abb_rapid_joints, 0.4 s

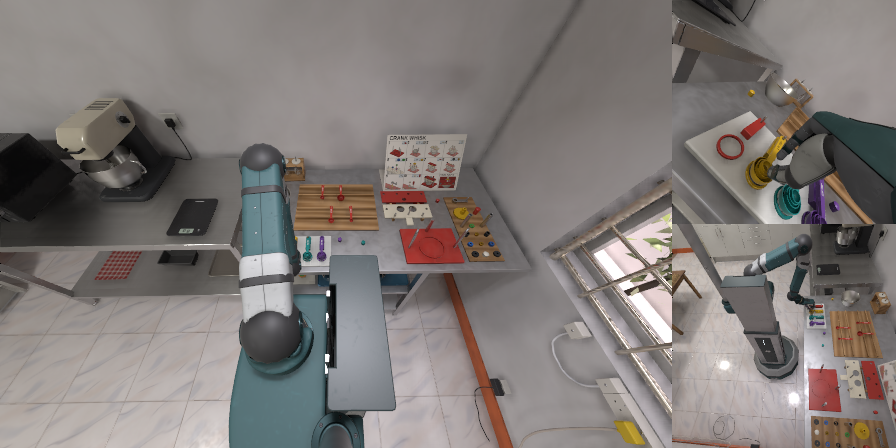R joints 82 60 138 -68 0, 129 -388 72, 3 -22 -97, 13 -97 22, 4, tips 16 33 125, 15 61 126, 7 43 74. Torso joints 779. Base. Head -90 53. Camera -60 99 922, 0 -60 -80, -100 0 0
MoveAbsJ [82.1,60.3,138.2,-68.5,0.3], vmax, fine, tool0;
g_MoveTo 4.3;
Set_thumb [15.6,32.7,124.8];
Set_index [15.5,60.9,125.6];
Set_middle [6.7,43.2,74.0];
Set_torso [778.8];
Set_base [0.0,0.0,0.0];
Set_head [-90.1,53.0];

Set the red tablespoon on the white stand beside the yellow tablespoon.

MoveAbsJ [84.9,55.8,128.2,-54.6,-0.9], vmax, fine, tool0;
g_MoveTo 4.4;
Set_thumb [15.6,32.7,124.7];
Set_index [15.4,60.6,125.5];
Set_middle [6.7,43.2,74.2];
